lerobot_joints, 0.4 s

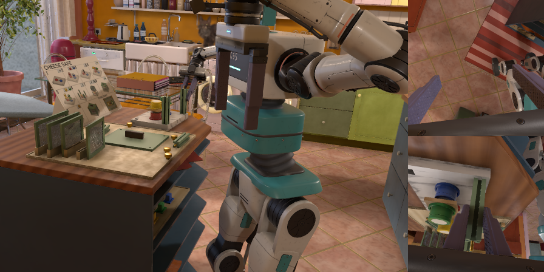R joints 89 128 -106 62 -42 98 61, 90 -635 962, 46 54 -70, -76 65 0, 24. L joints 150 77 -114 116 -62 115 -137, 310 370 1170, 0 0 -100, 0 -100 0, 128. Torso joints 393. Base. Camera 618 1008 1356, -34 -88 -32, -94 34 5
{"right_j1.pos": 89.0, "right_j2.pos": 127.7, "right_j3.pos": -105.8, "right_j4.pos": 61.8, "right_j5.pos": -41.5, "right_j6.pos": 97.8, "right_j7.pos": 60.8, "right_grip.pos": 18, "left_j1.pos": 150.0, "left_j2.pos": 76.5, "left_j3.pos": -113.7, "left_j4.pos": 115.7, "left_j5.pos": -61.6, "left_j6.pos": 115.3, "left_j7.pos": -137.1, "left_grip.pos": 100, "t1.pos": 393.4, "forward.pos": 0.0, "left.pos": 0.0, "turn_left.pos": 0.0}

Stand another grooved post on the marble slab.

{"right_j1.pos": 88.6, "right_j2.pos": 127.9, "right_j3.pos": -105.4, "right_j4.pos": 62.5, "right_j5.pos": -41.7, "right_j6.pos": 97.4, "right_j7.pos": 61.1, "right_grip.pos": 29, "left_j1.pos": 150.1, "left_j2.pos": 76.5, "left_j3.pos": -113.7, "left_j4.pos": 115.7, "left_j5.pos": -61.6, "left_j6.pos": 115.3, "left_j7.pos": -137.1, "left_grip.pos": 100, "t1.pos": 393.6, "forward.pos": 0.0, "left.pos": 0.0, "turn_left.pos": 0.0}
